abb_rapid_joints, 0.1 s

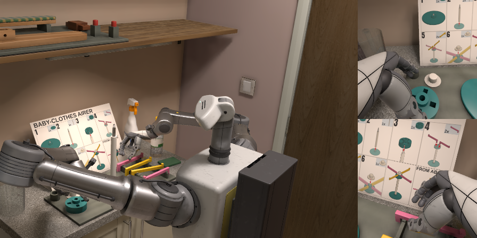R joints 51 73 -46 102 -106 45 -124, 657 -237 87, 10 49 -86, 99 -8 6, 34, tips 15 26 134, 26 75 135, 6 76 136, -11 43 72. L joints 102 71 -105 124 -132 40 -57, 576 132 84, 10 -52 -85, -98 -19 0, 100, tips 9 7 134, 26 -109 136, 7 -109 135, -11 -43 71. Torso joints 636. Base. Camera -482 1005 922, 53 -77 -36, -80 -59 8
T_ROB_R: MoveAbsJ [50.7,73.3,-45.7,101.7,-105.8,44.8,-124.4], vmax, fine, tool0;
T_ROB_R: g_MoveTo 33.5;
T_ROB_R: Set_thumb [14.5,25.9,134.0];
T_ROB_R: Set_index [25.6,75.2,135.3];
T_ROB_R: Set_middle [6.4,76.0,135.7];
T_ROB_R: Set_ring [-10.7,43.4,71.5];
T_ROB_L: MoveAbsJ [102.2,70.7,-105.1,123.5,-132.4,39.5,-57.2], vmax, fine, tool0;
T_ROB_L: g_MoveTo 100.0;
T_ROB_L: Set_thumb [9.2,7.0,133.8];
T_ROB_L: Set_index [25.6,-109.3,135.5];
T_ROB_L: Set_middle [6.8,-109.0,135.2];
T_ROB_L: Set_ring [-10.6,-43.5,71.3];
Set_torso [635.8];
Set_base [0.0,0.0,0.0];

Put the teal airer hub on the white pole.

T_ROB_R: g_MoveTo 33.9;
T_ROB_R: Set_thumb [14.6,25.5,134.1];
T_ROB_R: Set_index [25.5,75.4,135.3];
T_ROB_R: Set_middle [6.4,76.2,135.8];
T_ROB_R: Set_ring [-10.7,43.3,71.6];
T_ROB_L: MoveAbsJ [101.8,70.4,-105.0,123.5,-132.9,39.8,-56.9], vmax, fine, tool0;
T_ROB_L: g_MoveTo 99.7;
T_ROB_L: Set_thumb [9.1,6.1,133.8];
T_ROB_L: Set_index [25.6,-107.8,135.6];
T_ROB_L: Set_middle [6.8,-107.1,135.2];
T_ROB_L: Set_ring [-10.6,-43.6,70.8];
Set_base [0.0,-0.1,0.0];
